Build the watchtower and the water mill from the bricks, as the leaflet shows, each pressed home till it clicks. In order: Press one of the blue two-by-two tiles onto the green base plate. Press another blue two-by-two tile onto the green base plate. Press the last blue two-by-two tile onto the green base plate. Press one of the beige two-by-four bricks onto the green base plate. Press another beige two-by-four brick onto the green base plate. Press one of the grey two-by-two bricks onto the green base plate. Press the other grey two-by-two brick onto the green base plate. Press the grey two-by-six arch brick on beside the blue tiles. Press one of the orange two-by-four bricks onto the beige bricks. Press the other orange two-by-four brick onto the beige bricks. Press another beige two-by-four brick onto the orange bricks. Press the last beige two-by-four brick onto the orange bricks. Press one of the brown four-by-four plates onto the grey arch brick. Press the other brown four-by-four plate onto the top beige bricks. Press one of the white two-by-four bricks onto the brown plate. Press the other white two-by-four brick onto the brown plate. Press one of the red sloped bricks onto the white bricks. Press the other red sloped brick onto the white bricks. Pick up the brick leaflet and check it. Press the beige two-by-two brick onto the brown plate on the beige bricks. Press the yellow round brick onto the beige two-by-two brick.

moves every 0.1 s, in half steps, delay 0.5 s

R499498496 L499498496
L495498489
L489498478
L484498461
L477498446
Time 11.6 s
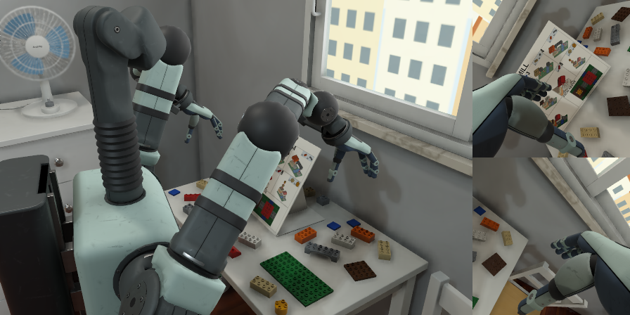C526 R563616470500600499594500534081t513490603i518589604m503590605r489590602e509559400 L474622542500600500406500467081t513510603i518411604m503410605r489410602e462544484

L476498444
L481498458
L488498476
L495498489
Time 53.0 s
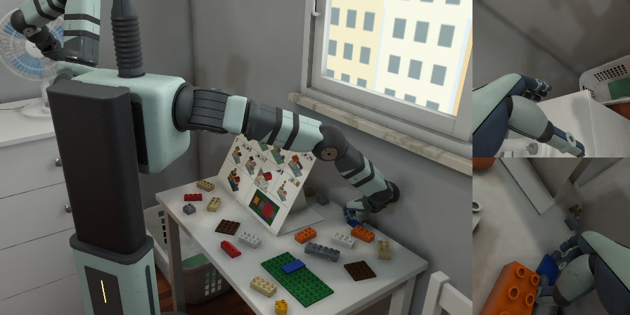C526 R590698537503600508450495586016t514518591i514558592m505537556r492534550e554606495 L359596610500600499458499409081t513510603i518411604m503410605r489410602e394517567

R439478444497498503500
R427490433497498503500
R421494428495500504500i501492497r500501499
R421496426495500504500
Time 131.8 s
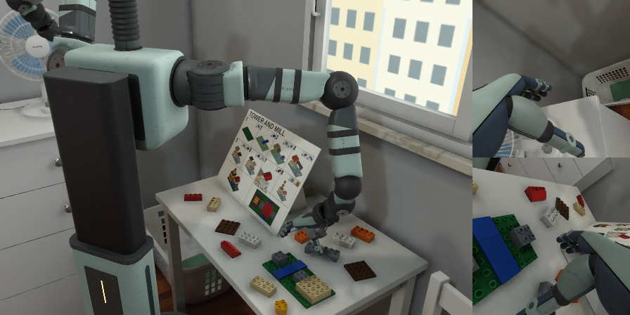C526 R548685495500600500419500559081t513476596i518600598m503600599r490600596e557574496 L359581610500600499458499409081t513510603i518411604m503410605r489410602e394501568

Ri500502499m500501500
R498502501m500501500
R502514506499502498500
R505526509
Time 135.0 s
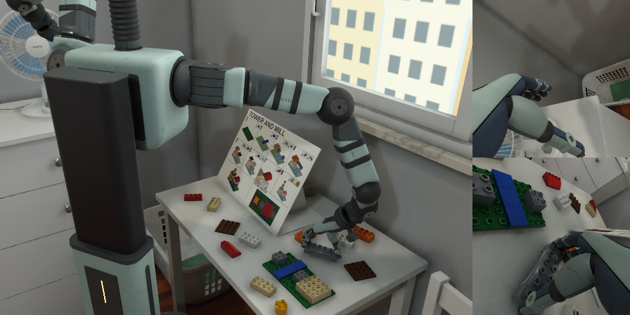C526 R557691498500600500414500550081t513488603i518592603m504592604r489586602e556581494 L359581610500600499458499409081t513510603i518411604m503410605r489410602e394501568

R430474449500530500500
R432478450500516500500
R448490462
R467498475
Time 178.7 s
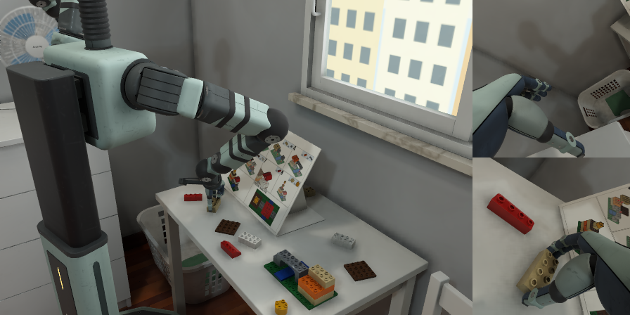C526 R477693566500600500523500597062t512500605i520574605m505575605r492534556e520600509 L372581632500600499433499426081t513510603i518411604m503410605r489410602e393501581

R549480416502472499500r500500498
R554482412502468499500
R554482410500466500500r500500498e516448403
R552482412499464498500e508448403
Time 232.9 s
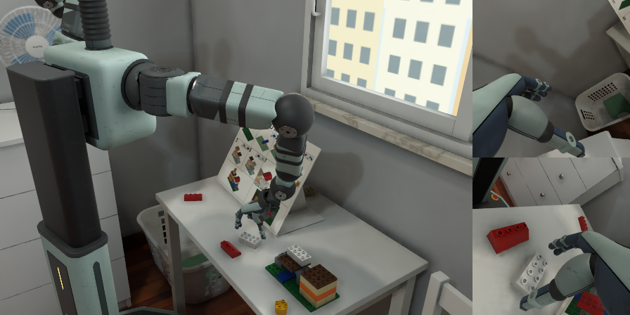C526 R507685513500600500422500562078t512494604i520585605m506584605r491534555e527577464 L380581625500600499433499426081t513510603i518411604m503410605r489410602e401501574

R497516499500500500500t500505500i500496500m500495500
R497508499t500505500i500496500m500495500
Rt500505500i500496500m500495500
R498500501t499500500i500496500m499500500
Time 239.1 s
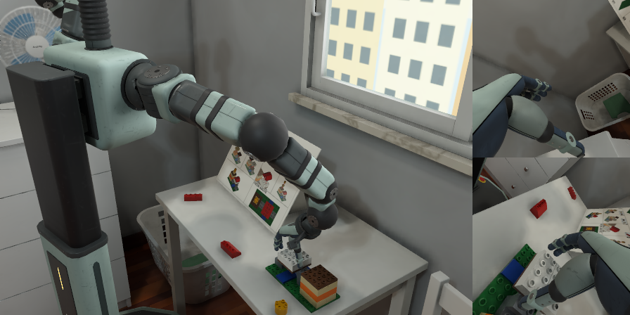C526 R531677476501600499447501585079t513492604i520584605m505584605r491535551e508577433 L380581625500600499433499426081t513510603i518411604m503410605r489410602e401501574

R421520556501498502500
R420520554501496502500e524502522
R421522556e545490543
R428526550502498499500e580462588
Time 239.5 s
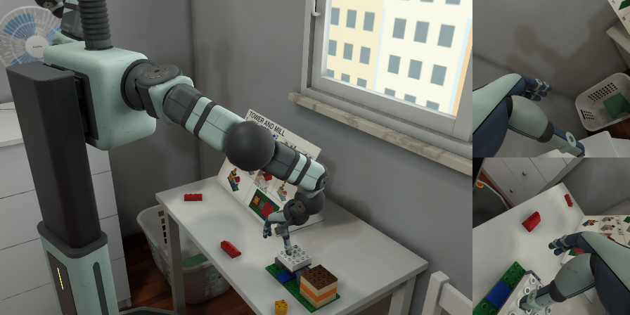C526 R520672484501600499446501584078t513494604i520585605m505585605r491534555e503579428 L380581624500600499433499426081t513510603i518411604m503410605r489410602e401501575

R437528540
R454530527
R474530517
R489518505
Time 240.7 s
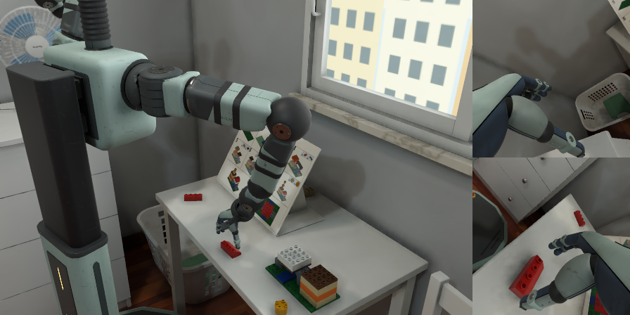C526 R491685504500600500444500583078t513494604i520585605m505585605r491534556e524576456 L380581624500600499433499426081t513510603i518411604m503410605r489410602e401501574

R497508499t500507500i500495500m500495500
Rt500507500i500495500m500495500
R497502499i500499500m500498500
Rt500514500i499495501m500495500r500501498
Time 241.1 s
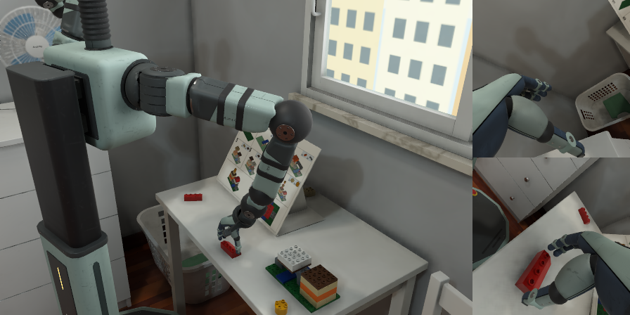C526 R492692504500600500443500582067t513501604i520580605m505580605r491534556e526581463 L380581625500600499433499426081t513510603i518411604m503410605r489410602e401501574

Rt501521498i499491500m500491499r500500497
Rt501523498i499489500m500490499
Rm500489499r500500498
R499498498r500500498
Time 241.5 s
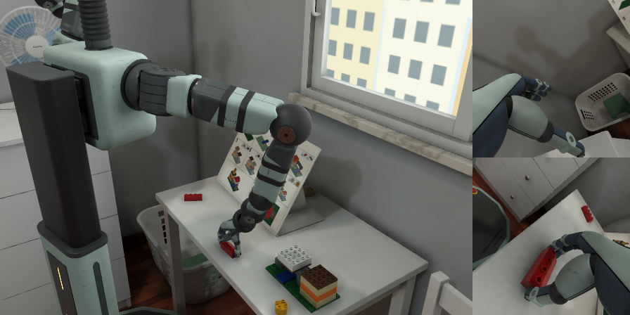C526 R492694504500600500443500582060t513504604i520577605m505577605r491534556e526582464 L380581625500600499433499426081t513510603i518411604m503410605r489410602e401501574

R506486494500502500500t502522498r500500498
R515474489500506500500r500500498
R528466481500518500500
R536466474500530500500r500501498
R539468471500536500500
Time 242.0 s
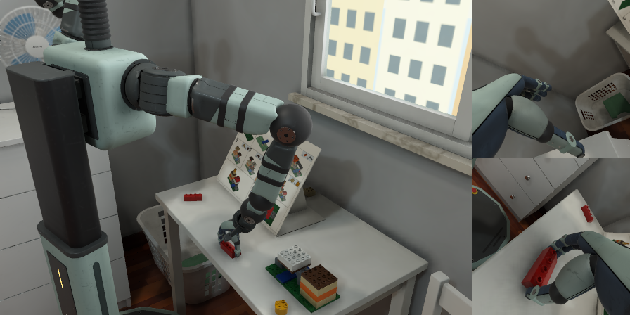C526 R492694504500600500443500582058t512505604i520576605m505576605r491534552e526582464 L380581625500600499433499426081t513510603i518411604m503410605r489410602e401501574

R538470474500538500500
R533472477501536502500r500501498e408518386
R531474478501538502500e412522412
R534476475500538500500e426512437
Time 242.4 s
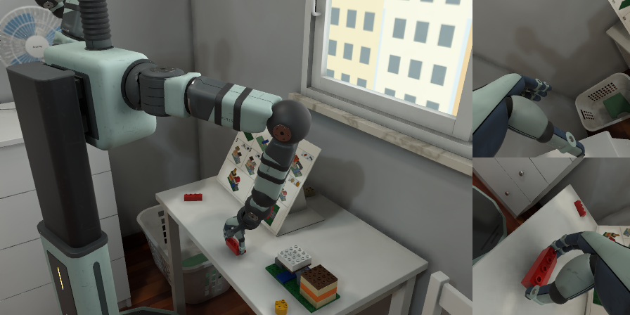C526 R498688500500600500454501589058t513505604i520576605m505576605r491534550e522576452 L380581625500600499433499426081t513510603i518411604m503410605r489410602e401501574

R535476477499538498500
R533478477499538498500
R531478478500538500500
R529478478500538500500
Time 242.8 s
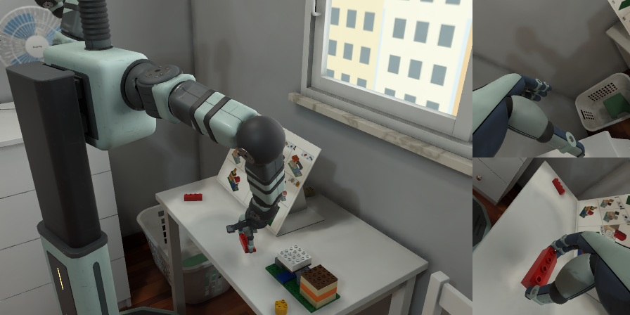C526 R506682495499600500481500598058t513505604i520576605m505576605r491535548e504578430 L380581624500600499433499426081t513510603i518411604m503410605r489410602e401501574

R531478478500538500500
R529478478500538500500
R529476480500538500500
R531476480500538500500e464504486
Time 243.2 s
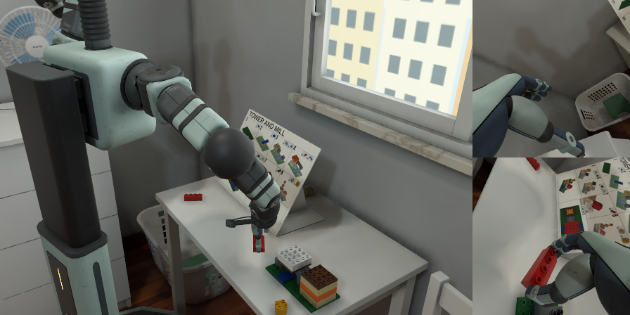C526 R513677490500600500509500600058t513505604i520576605m505576605r491536547e492579421 L380581625500600499433499426081t513510603i518411604m503410605r489410602e401501575

R531478478499538498500
R533478477499538498500
R534478475500538500500
R538478474500538500500
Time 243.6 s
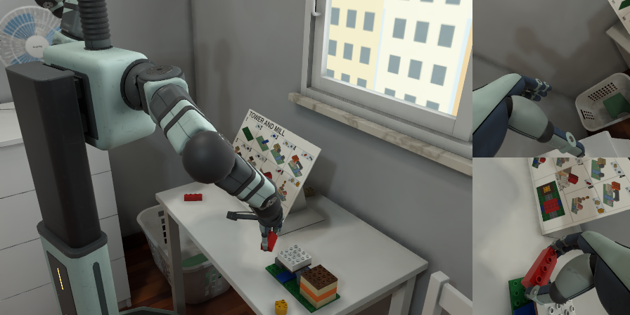C526 R520672485500600500537500593058t513505604i520576605m505576605r491536547e484578417 L380581624500600499433499426081t513510603i518411604m503410605r489410602e401501575

R540484473500536500500
R536504474500536500500
R531524478500534500500
R519534488500524500500e506528506
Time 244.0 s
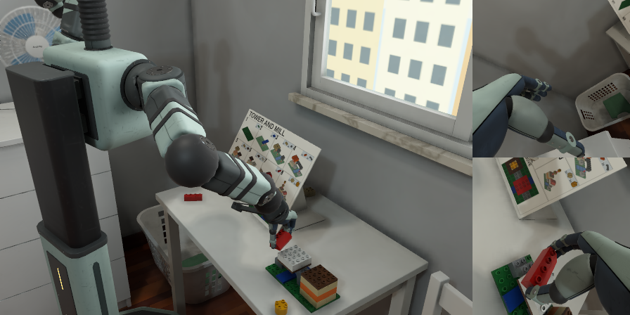C526 R527668480500600500562500578058t513505604i520576605m505576605r491536547e478578415 L380581624500600499433499426081t513510603i518411604m503410605r489410602e401501574

R507534496499514498500e504528507
R500522500499506498500e503514503
Re503504501
hold
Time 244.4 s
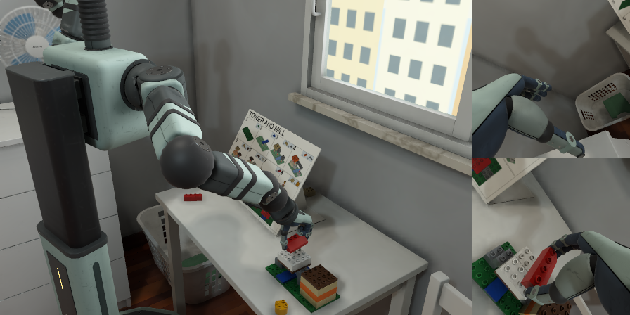C526 R535669474500600500581500559058t513505604i520576605m505576605r491536547e477580415 L380581624500600499433499426081t513510603i518411604m503410605r489410602e401501574

hold
R497504503498500501500
R497508505496498501500
R499508504
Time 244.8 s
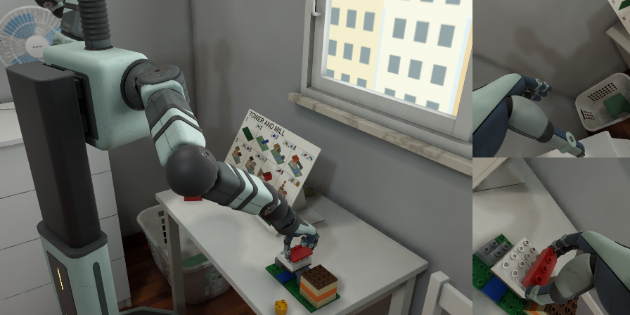C526 R536674474500600499584500554058t513505604i520576605m505576605r491536547e478584416 L380581624500600499433499426081t513510603i518411604m503410605r489410602e401501574

R498508501
hold
hold
hold
R496504499
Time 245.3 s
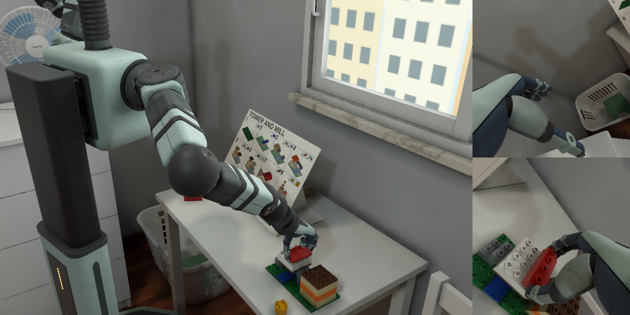C526 R536675474500600498584501554058t513505604i520576605m505576605r491536547e480584417 L380581624500600499433499426081t513510603i518411604m503410605r489410602e401501574

R496502499500502500500
hold
hold
R496502499
hold
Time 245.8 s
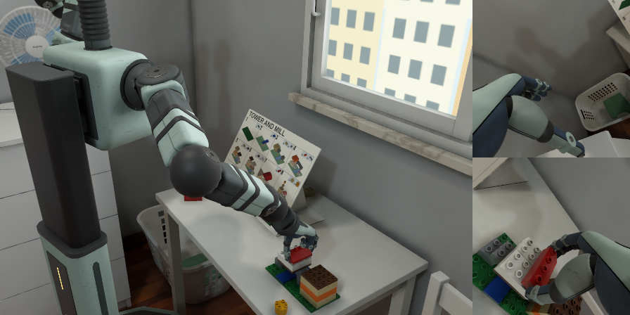C526 R536675474500600498584501554058t513505604i520576605m505576605r491536547e480585417 L380581625500600499433499426081t513510603i518411604m503410605r489410602e401501574

Rt501527496i500487500m499487498r500501500
R497510499t503540490i499479499m499480497
R497518499t503544488i499477499m499478496
R497524499t504545487i499477498m500478496
R497530497
Ri498478498
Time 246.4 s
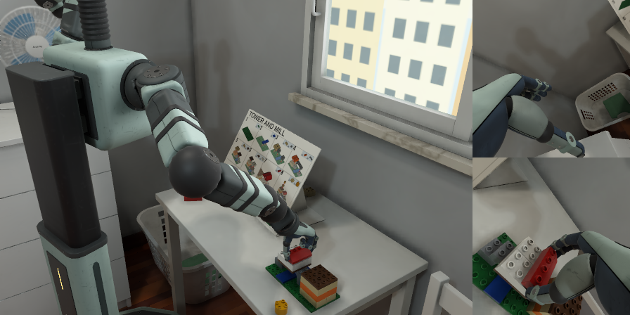C526 R536676474500600498584501554058t513505604i520576605m505576605r491536547e480585417 L380581625500600499433499426081t513510603i518411604m503410605r489410602e401501574

Rt504541489i498480498m500481497
Rt503536492i499483499m500484498r500500499
Rt503532494i499485499m500486498
Rt502523497i500490500m500490499
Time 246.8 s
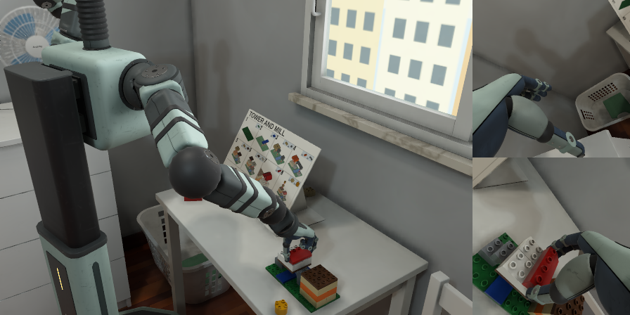C526 R536677475501600498585500553057t512505605i520575605m505575605r491536547e480586418 L379581625500600499433500426081t513510603i518411604m503410605r489410602e401501574

R496512495t500508500i500496500m500496500r500500501
R497498497t500499500i500499500m500499500r500500501
R497494497i499500500m499500500
Rt500499500i499501500m500501500
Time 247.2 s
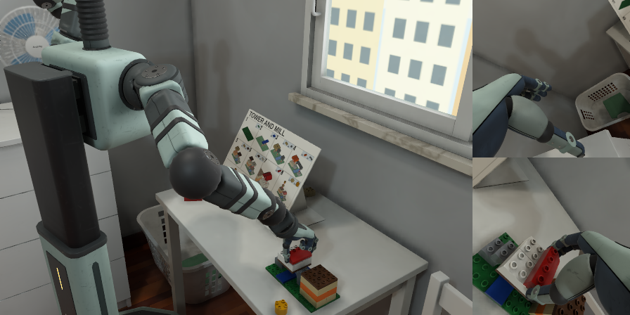C526 R536677475501600498585500553057t512505604i520575605m505575605r491536547e480586418 L379581625500600499433499426081t513510603i518411604m503410605r489410602e401501575

R498494501
R498492501t500498500i500503500m500503500e493502498
R498488501t500495499i500506500m500506500r500499502
R498482501t501491500i500507501m500509501r500499504
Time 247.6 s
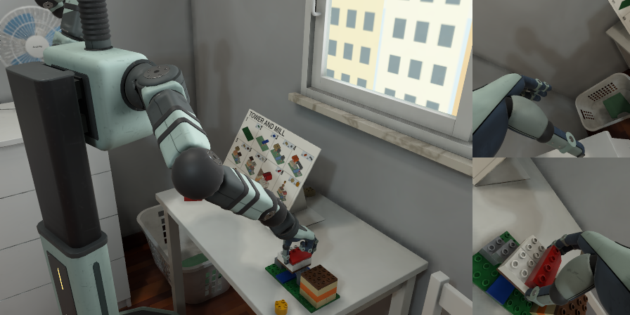C526 R536678474500600498584501554061t512502604i520576605m505576605r491536547e480586417 L380581625500600499433499426081t513510603i518411604m503410605r489410602e401501574

R498476501t501495500i501506500m501506500r500499504
R497474499i501502500m501502500r500499504
R497470503502500499500t500502501i500498500m500498500r500499504
R499470509503500501500t500502500i500499499
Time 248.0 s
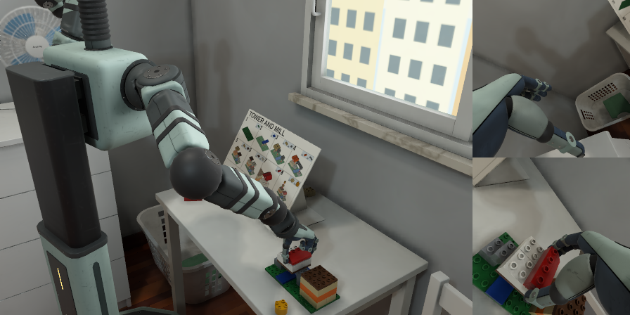C526 R536677474500600498584501554066t512500604i519579605m505579605r491536548e479585417 L380581625500600499433499426081t513510603i518411604m503410605r489410602e401501574

R498480507i500503498m500498500r500499503
Rt500501500i501504498
hold
hold
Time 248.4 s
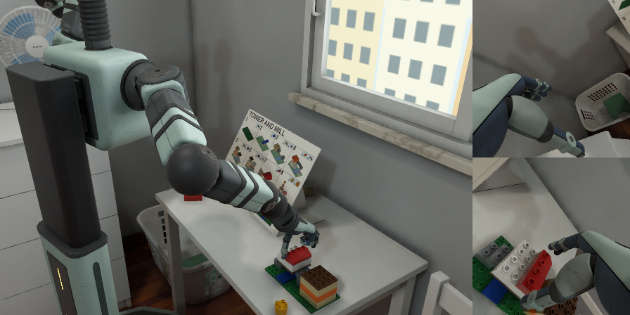C526 R536671474500600498585501553075t513495604i520582607m505584605r491535553e478582416 L380581624500600499433499426081t513510603i518411604m503410605r489410602e401501574

Rt504502501i500506498
Rt526517500i501516494m500507500r500499505
Rt545540490i502528486m499521497r499506526
Rt545562474i502535478m499534490r496539544
Rt519571461i502529477m498537482r494583525
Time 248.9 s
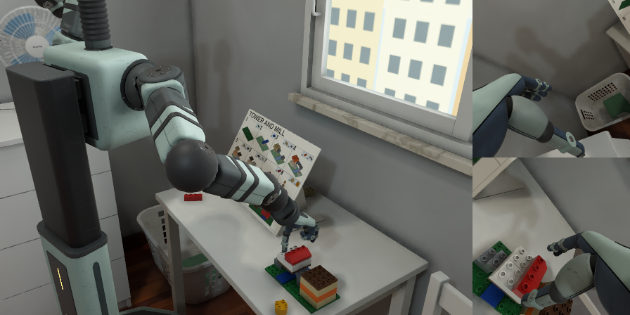C526 R536669475499600499584501554072t513496604i520580607m505582605r491534556e478581416 L380581624500600499433499426081t513510603i518411604m503410605r489410602e401501574

Rt492559463i501516485m499525485r495578506
Rm499513489r498551486
Rt488514491i499499500m500503497
Rt496498502i495483513m499487510r500496502
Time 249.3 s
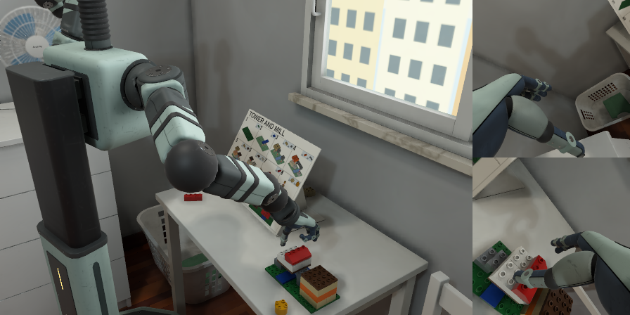C526 R536669475499600499584501554061t555529598i521603597m505602603r491538581e478581416 L380581624500600499433499426081t513510603i518411604m503410605r489410602e401501574

Rt496483510i492457522m499441516r502464514
Rt487470512i494435517m501415490r505428498
Rt476461504i497444507m502427467r506427468
Rt474465496m503463462r504452459
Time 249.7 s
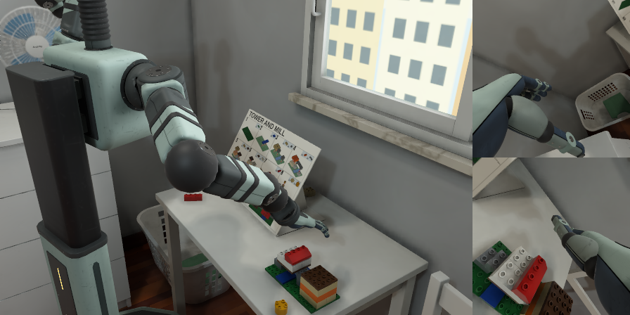C526 R536669475499600499584501554023t550586562i522617586m504627587r485616588e478581416 L380581624500600499433499426081t513510603i518411604m503410605r489410602e401501574

Rt482477495i500486498
Rt490488496
Rm500500495r500499495
R498508501t498499499i500496499r500500496
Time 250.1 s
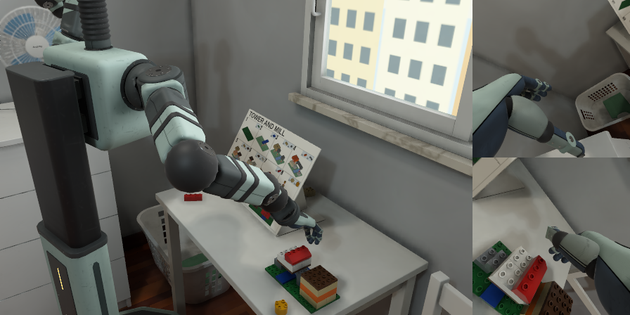C526 R536669475499600499584501554000t537561574i514558608m504545586r490549589e478581416 L380581624500600499433499426081t513510603i518411604m503410605r489410602e401501574

R498524501502500499500t499499499r500501496
R500530500
R498524501
R492524496
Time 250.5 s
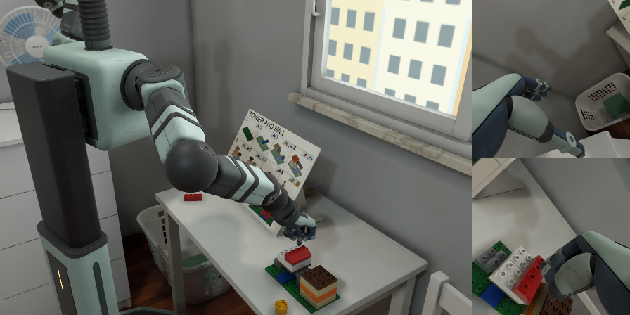C526 R536669475499600499584501554000t519538568i514543605m505536565r492533559e478581416 L380581624500600499433499426081t513510603i518411604m503410605r489410602e401501574

hold
hold
Ri499505502
Ri499506502
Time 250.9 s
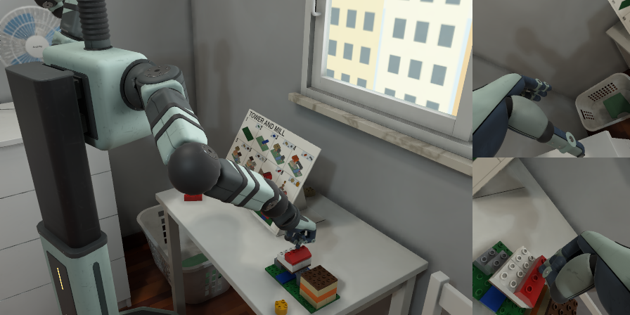C526 R537672476501600501585499553000t518537567i515536603m505537562r492534556e480583417 L379581625500600499433499426081t513510603i518411604m503410605r489410602e401501574

R489526493
R490534495i499507502e501516504
R490536495e499520504
R487536493i498509503e501514504
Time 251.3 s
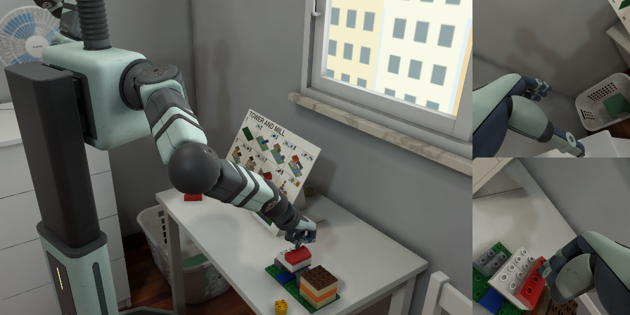C526 R537672476501600501585498553000t518537567i515535603m505537562r492534556e480583417 L379581625500600499433499426081t513510603i518411604m503410605r489410602e401501575

Ri498510504
Ri498511504
hold
R485538492i498512504
R484540490i497516505
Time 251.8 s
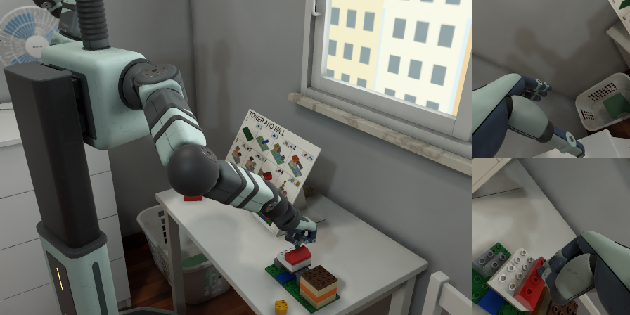C526 R537672476502600501585498553000t518536568i516534602m505537562r492534556e480584417 L379581624500600499433500426081t513510603i518411604m503410605r489410602e401501575

R484542490i497518506
Ri497520506
R485542492i497521506
hold
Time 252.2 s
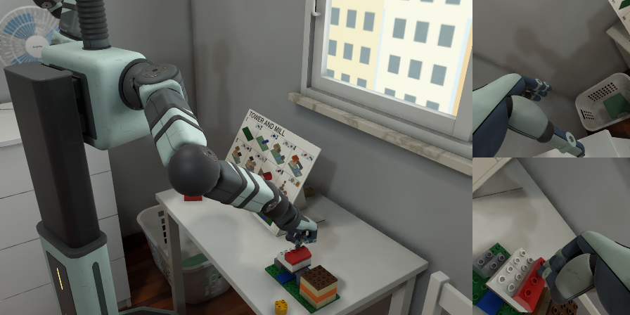C526 R538672477502600501585498553000t518536568i516533602m505537562r492534556e480584417 L379581625500600499433499426081t513510603i518411604m503410605r489410602e401501575

Ri497519506
R486542488i497521506
R489542485i496523506
R490542482i496524507
